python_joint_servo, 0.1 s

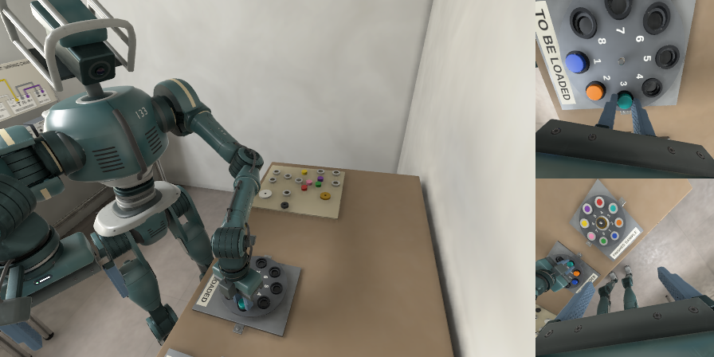R joints 105 52 -89 94 -79 102 -126, 476 -271 1165, 0 0 -100, -18 -98 0, 110. L joints 64 2 -72 61 60 -92 -29, 519 -16 913, 0 0 -100, 99 12 0, 25. Torso joints 476. Base. Camera 866 -233 1542, -58 59 -56, 75 66 -9
right.servo_j([1.839, 0.900, -1.555, 1.640, -1.383, 1.781, -2.204])
right.gripper.move(0.110)
left.servo_j([1.123, 0.032, -1.251, 1.070, 1.040, -1.597, -0.498])
left.gripper.move(0.025)
torso.move(0.476)
base.move(0.000, 0.000, 0.000)

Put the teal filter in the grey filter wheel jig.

left.servo_j([1.121, 0.032, -1.253, 1.071, 1.038, -1.594, -0.497])
left.gripper.move(0.039)
